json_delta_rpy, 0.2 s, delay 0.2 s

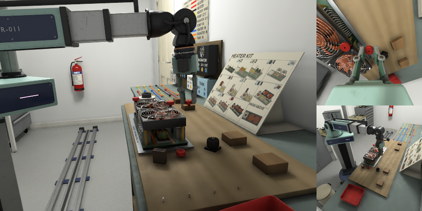R 513 449 133, 6 6 -100, 95 31 8, 22. Base. Camera 829 -141 276, -58 78 -24, 81 59 -3

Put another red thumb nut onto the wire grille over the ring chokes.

{"arm": {"position": {"x": -32.8, "y": -28.9, "z": 12.3}, "rotation": {"roll": -2.0, "pitch": -1.8, "yaw": 22.0}, "grip": 0.15}}
